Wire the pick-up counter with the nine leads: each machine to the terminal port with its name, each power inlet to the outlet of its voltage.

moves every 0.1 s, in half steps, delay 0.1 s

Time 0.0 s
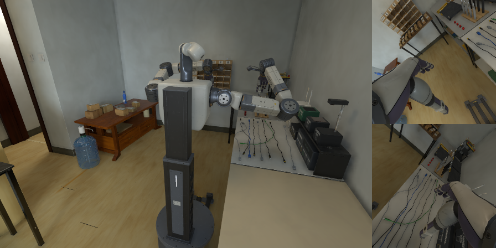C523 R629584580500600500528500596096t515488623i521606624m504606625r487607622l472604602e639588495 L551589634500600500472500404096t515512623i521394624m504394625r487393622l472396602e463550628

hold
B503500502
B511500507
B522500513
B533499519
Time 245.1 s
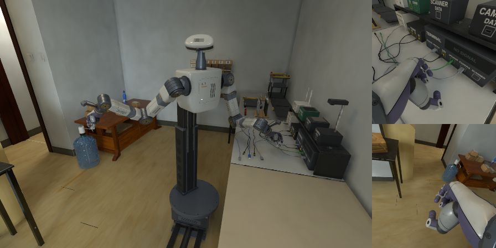C523 R350626518476594477431500572011t517528606i517566608m507543574r490540566l479539559e428623565 L658662529541582460430500428020t517478607i517430608m507457574r490460566l478461560e601646609

L453512518503540504500t499501500i500502499e502486579
L453512518503540504500t500497498i501508497m500500498r500500498l500499498e504484577
L455512517503540504500t500500501i500502500m499500501r500500501l501500500e507480574
L455512517504540501500t501498500r500500501e511474571
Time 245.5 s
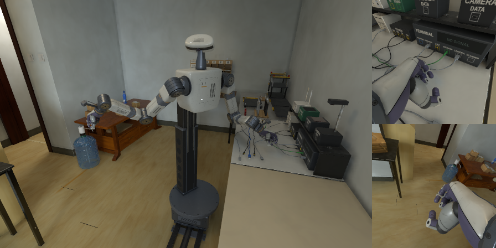C523 R350626518476594477431500572011t517528606i517566608m507543574r490540566l479539559e428623565 L647665532527584452413500451012t517473605i518436606m507457573r490460565l478461559e601643624

L455512517504540501500t501496499i501504500m500500501r500500501l501500500e514468569
L454512516504540501500t501487495i502512495m500500497r500500497l500500498e516466566
L454512516502540502500t500500501i500498501m500499500r499500500l499500500e519462561
L454516516504540501500i499494502m500500501r500500501l500500501e522460559
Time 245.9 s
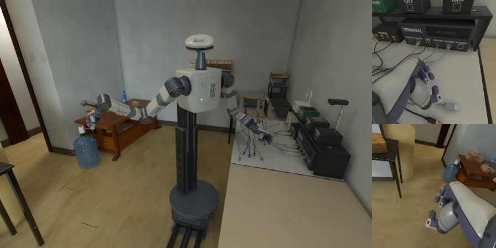C523 R350626518476594477431500572011t517528606i517566608m507543574r490540566l479539559e428623565 L639667535514585450404500473004t518468604i519441606m506457573r490460565l479461559e603638635

L456520515504538501500e523458552
L456522515504538501500e524458546
L456526515504538501500t500501500e523458542
L456528515504538499500e524460536
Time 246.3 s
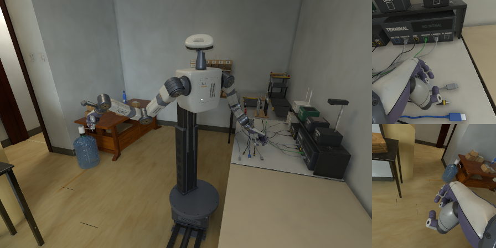C523 R350626518476594477431500572011t517528606i517566608m507543574r490540566l479539559e428623565 L629671538500587450400500501011t517471607i518435607m506457574r490460566l479461560e608630645

L456526513504536499500
L466520511502530500500
L475514509502522502500
L487508505500512500500
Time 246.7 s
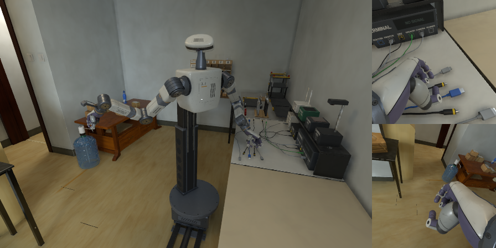C523 R350626518476594477431500572011t517528606i517566608m507543574r490540566l479539559e428623565 L620676541488588454403500526011t518472606i518435607m506457574r490460566l479461560e612623651

L496504501500504500500
hold
hold
hold
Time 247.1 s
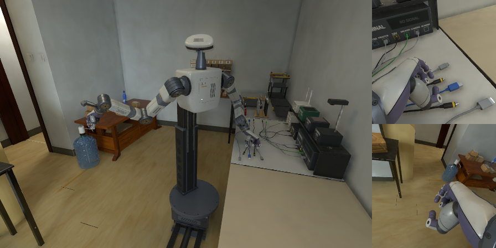C523 R350626518476594477431500572011t517528606i517566608m507543574r490540566l479539559e428623565 L618677541485588455405500531011t518472606i518435607m506457574r490460566l479461560e613621652

hold
L507512493
L513524483500498500500
L518534478
L516538478500498500500
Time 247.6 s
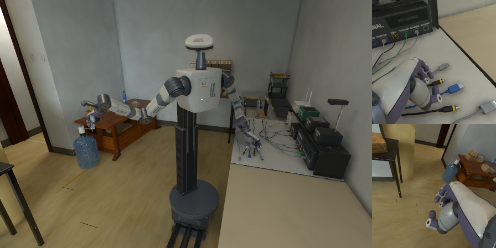C523 R350626518476594477431500572011t517528606i517566608m507543574r490540566l479539559e428623565 L620681539486588455405500530011t518472606i518435607m506457574r490460566l479461560e612624649

L512534487
L505526495
L502518500
L500512500e501504496
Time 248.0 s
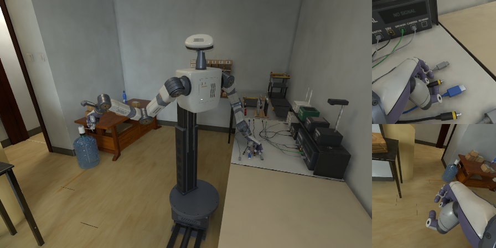C523 R350626518476594477431500572011t517528606i517566608m507543574r490540566l479539559e428623565 L622687537486588455404500529011t518472606i518435607m506457574r490460566l479461560e611627647

L500508500e504502497
Le502500498
hold
hold
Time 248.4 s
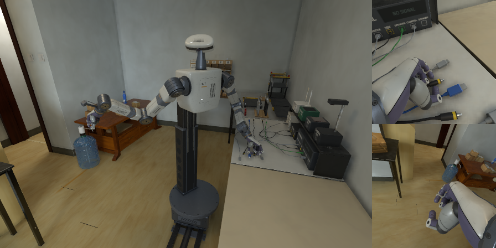C523 R350626518476594477431500572011t517528606i517566608m507543574r490540566l479539559e428623565 L622688537486588455404500529011t518472606i518435607m506457574r490460566l479461560e611627647

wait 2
Lt500495500i500504500
hold
Li501505500
L500502500i501505500
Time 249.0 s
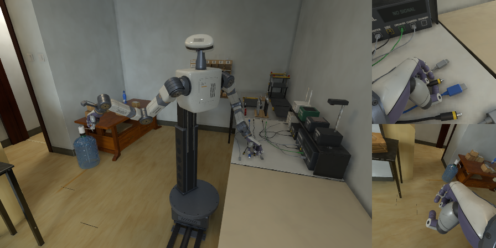C523 R350626518476594477431500572011t517528606i517566608m507543574r490540566l479539559e428623565 L622688537486588455404500529007t518469607i518437608m506457574r490460566l479461560e611627647

Lt499498500i500505500
L500502500t499498500i500505500
Lt499497500i500505500
Lt500495497i501506497
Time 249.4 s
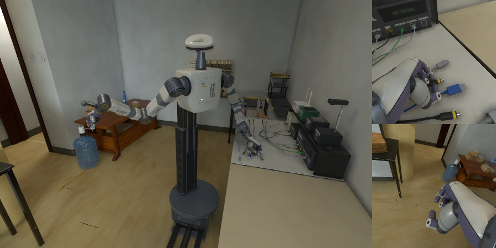C523 R350626518476594477431500572011t517528606i517566608m507543574r490540566l479539559e428623565 L622688537486588455404500529002t518467607i518443608m506457574r490460566l479461560e611627647

Lt502481489i504517488m500500497r500500497l500500498
Lt504471478i507526477
Lt504474482i506524481m500500497r500500497l501500497
L500498500m500500497r500500497l501499497
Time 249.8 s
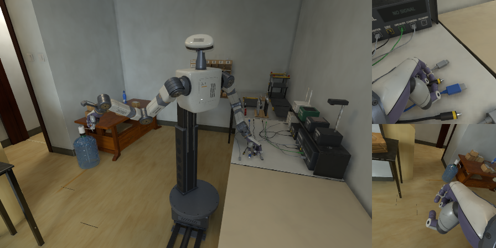C523 R350626518476594477431500572011t517528606i517566608m507543574r490540566l479539559e428623565 L622688537486588455404500529000t518465606i519444607m506457572r490460564l479461558e610627647

L500494500t504472478i507527477m500500497r500500497
L500484500t504472478m500500497r500500497l500500498
L500474500t503475482i506525481m500500497r500500497l500500498
L502468500t502479486i505522485m500500497l500500498
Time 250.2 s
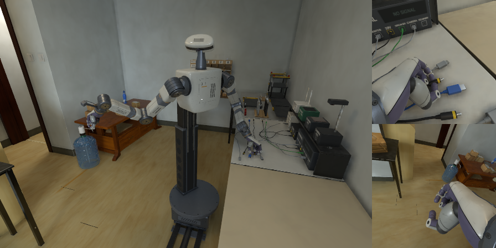C523 R350626518476594477431500572011t517528606i517566608m507543574r490540566l479539559e428623565 L622686537486588455404500529000t518463606i518443608m506457568r490460561l479460555e611627647

L502466498t502483489i504519488m500500497r500499497l500499498
L502476500t502485490i504517489m500500497l500499498
L500490500m500500497r500499498l500499498
hold
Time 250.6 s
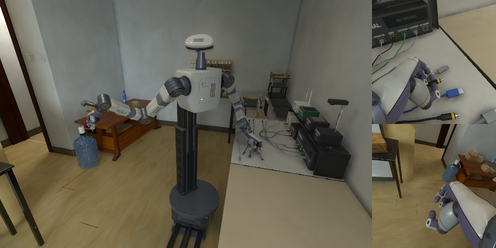C523 R350626518476594477431500572011t517528606i517566608m507543574r490540566l479539559e428623565 L622680537486588455404500529000t518464606i518444608m507457564r490459557l479459552e613625648

Lm500499499r499499499l500499499
hold
L501490504500498500500
L502472512502494500500m500499500r500498499
L511450524502486502500e515478515
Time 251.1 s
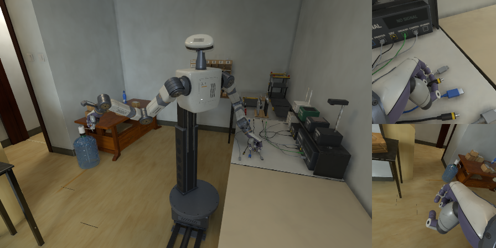C523 R350626518476594477431500572011t517528606i517566608m507543574r490540566l479539559e428623565 L622679537487588455404500528000t518464606i519444608m506456563r490458556l478458551e613624649

L526432538502478502500e523466522
L546426544503472504500
L564432544503466504500t502480488i504519487
L576438542505462505500t502477485i505522484
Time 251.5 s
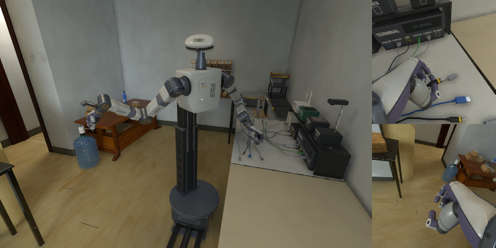C523 R350626518476594477431500572011t517528606i517566608m507543574r490540566l479539559e428623565 L627667544492589455401499515000t518464606i519444608m506455562r490457555l478458551e616619652

L582440542505460505500t503475482i506524481e528466507
L581446545503462505500t504472479i507526478e526464509
L578452549503462504500e518466511
L574462554503462504500t503476483i506523481m500499499r500499499l500499499e509474513
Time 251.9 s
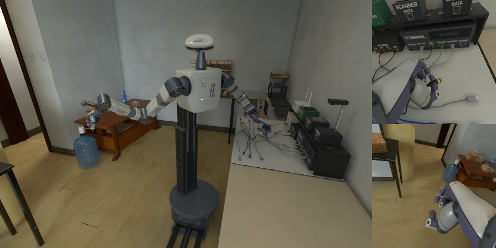C523 R350626518476594477431500572011t517528606i517566608m507543574r490540566l479539559e428623565 L646654554501590456401494485000t518464606i518444608m506455562r490457555l478458551e622610655

L571468557503460505500t502480487i505521485m500499498e503480514
L569476559503460505500t502478485i505522484m500500499e497488513
L569476559501462506500t502481487i504519486e494492509
L568478562501462506500e492496510
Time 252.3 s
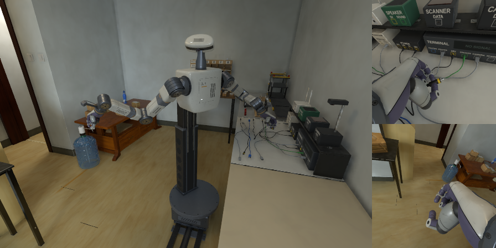C523 R350626518476594477431500572011t517528606i517566608m507543574r490540566l479539559e428623565 L660647566510591459409491459000t518464606i519444609m506454561r490456555l478457550e622606658

L566478564501462504500t502484490i504516489e491500508
L562486571501462504500m500500501r500501501l501501501e486504509
L556494582501462504500e476508513
L553498591501460506500e471510516
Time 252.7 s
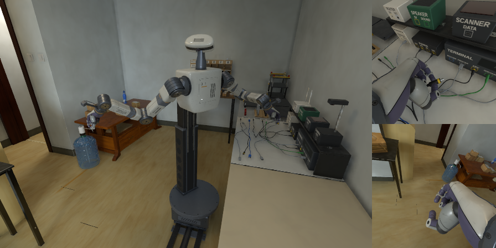C523 R350626518476594477431500572011t517528606i517566608m507543574r490540566l479539559e428623565 L674644580517591463424488436000t518464606i518444608m506455562r490457555l478458550e618607661

L550502594499462506500t502482489i504518488e470512512
L550504594499462504500e473510510
L548506592499462504500e481508506
L548510594499464504500e483508506
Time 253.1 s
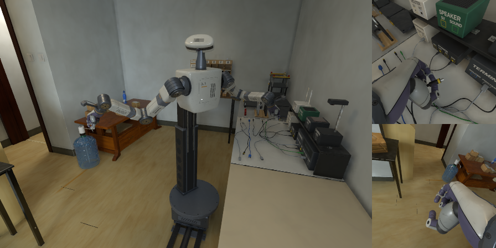C523 R350626518476594477431500572011t517528606i517566608m507543574r490540566l479539559e428623565 L683644597522592466442485420000t518464606i519444608m506455562r490457556l478458551e614609663

L546522593499470504500e481508506
L542536594500474502500t502484490i504516489e477508507
L540544594500478500500t502480487i504519486e477506507
L539554592500482502500t503477484i505522483e481508506
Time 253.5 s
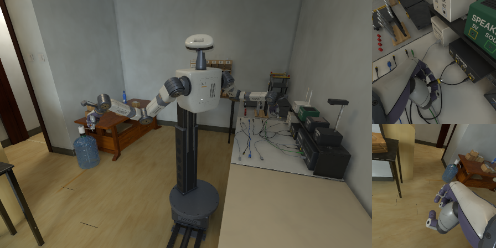C523 R350626518476594477431500572011t517528606i517566608m507543574r490540566l479539559e428623565 L692648617526592471461482409000t518464606i519444608m506455562r490457556l478458551e610610664

L542558585500486502500t504475481i506524480e492508500
L547566568500490500500t504472478i506526477e504510491
L555576548500494498500t504470475i507528474e519510482
L559584531t505469474i508529473e533512471
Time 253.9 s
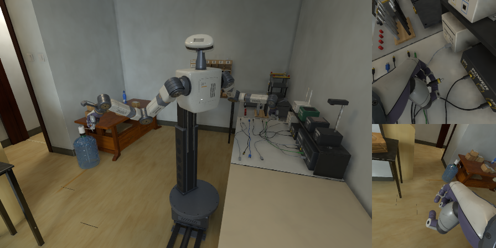C523 R350626518476594477431500572011t517528606i517566608m507543574r490540566l479539559e428623565 L702662635528592473472481406000t518464606i519444608m506455562r490457556l478458551e609613663

L563584520i508530472e543512463
L563574509i508530472
L563556497
L557536488
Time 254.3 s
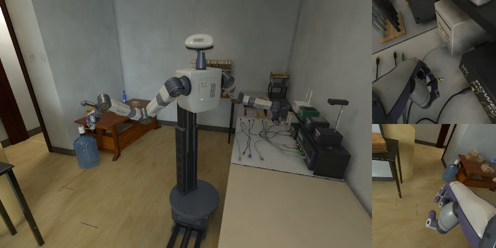C523 R350626518476594477431500572011t517528606i517566608m507543574r490540566l479539559e428623565 L715679640528592473473481406000t518462606i518443609m506455562r490457556l478458551e618615654

L548518486
L536508488
L525500491
L513500495500498500500t504475478i508529475
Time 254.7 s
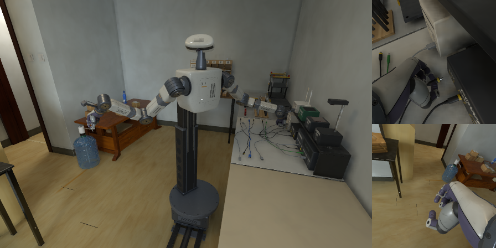C523 R350626518476594477431500572011t517528606i517566608m507543574r490540566l479539559e428623565 L724682637528592473472481406000t518462606i518442608m506455562r490457556l478458551e625616647

Lt503478483i506527480m500499498r499499498l500499499
Lt502481486i505524483l500499498
Lt501485489i504520487
Lt501486491i504518489m500501500l500501500
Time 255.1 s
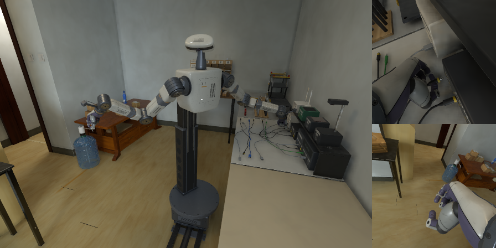C523 R350626518476594477431500572011t517528606i517566608m507543574r490540566l479539559e428623565 L725682637528592474473481406000t518463606i519443609m506454560r490456554l478457549e626616646

hold
Lm500501502r500500501
hold
hold
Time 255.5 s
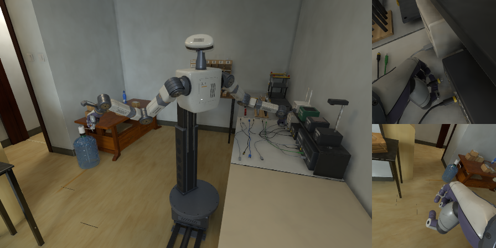C523 R350626518476594477431500572011t517528606i517566608m507543574r490540566l479539559e428623565 L725682637528592474473481406000t518464606i519444608m506455561r490456554l477458550e626616646

L502500498
L505502497501502504500
L509502496502502508500
L511500496
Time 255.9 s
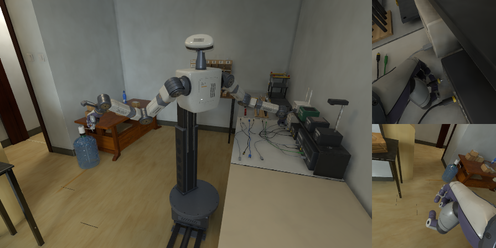C523 R350626518476594477431500572011t517528606i517566608m507543574r490540566l479539559e428623565 L726683637527593474473481406000t518464606i519444608m506455562r490456555l477458550e626616646

L511500496
L510500498
L510498498
Lt503482489i504518488r500500501l501500501
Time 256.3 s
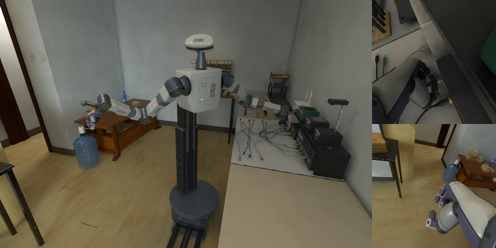C523 R350626518476594477431500572011t517528606i517566608m507543574r490540566l479539559e428623565 L727683636525593474473481406000t517464606i519444608m506455562r490456555l477458550e629615643

Lt504479486i505520485
Lt504476483i505523482
Lt505473480i507525479
Lt505471477i507527476
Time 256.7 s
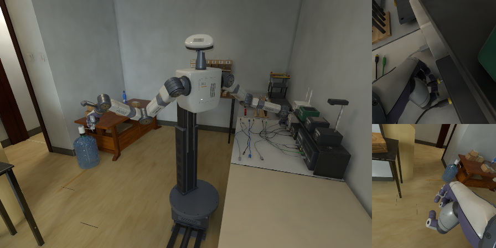C523 R350626518476594477431500572011t517528606i517566608m507543574r490540566l479539559e428623565 L728683636525593474473481406000t517464606i519444608m506455562r490456556l478458551e629615642

L505498497t506469473i508529472
L509498494t506469473i508530472
L513498493
L515498493t506470474
L517496492
